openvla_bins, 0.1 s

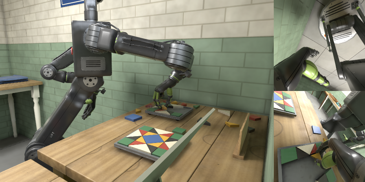R 130 74 975, 0 98 21, -99 3 -16, 17, tips 14 30 124, 24 61 125, 6 62 125, -10 42 56, -22 42 51. L -355 128 1219, -78 54 -33, -29 -76 -58, 96, tips 15 12 123, 21 -106 124, 4 -106 125, -13 -107 122, -28 -104 102. Base. Camera 1135, 0 -98 -21

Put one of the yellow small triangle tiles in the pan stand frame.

126 128 128 128 128 128 6 128 128 128 128 128 128 128 128 128 128 128 128 128 128 128 128 128 128 128 128 128 255 128 128 128 128 128 128 128 128 128 128 128 128 128 128 128 128 128 128
